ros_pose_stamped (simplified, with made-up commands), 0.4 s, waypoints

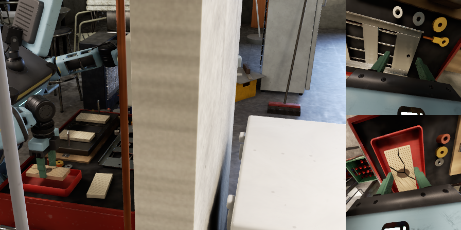R 401 -335 59, 1 0 -100, 0 100 0, 55. L 583 101 41, -1 -2 -100, -1 100 -2, 71. Base. Camera 1052 -1462 798, -20 89 -40, 98 22 1
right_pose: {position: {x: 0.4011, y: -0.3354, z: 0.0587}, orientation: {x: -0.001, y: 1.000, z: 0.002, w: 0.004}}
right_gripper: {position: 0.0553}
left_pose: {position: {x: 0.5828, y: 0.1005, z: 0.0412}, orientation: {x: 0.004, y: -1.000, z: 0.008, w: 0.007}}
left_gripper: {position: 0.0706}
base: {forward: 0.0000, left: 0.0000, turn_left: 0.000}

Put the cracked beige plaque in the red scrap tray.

right_pose: {position: {x: 0.3992, y: -0.3343, z: 0.0480}, orientation: {x: -0.012, y: 1.000, z: 0.002, w: 0.004}}
right_gripper: {position: 0.0494}
left_pose: {position: {x: 0.5827, y: 0.1006, z: 0.0412}, orientation: {x: 0.004, y: -1.000, z: 0.008, w: 0.007}}
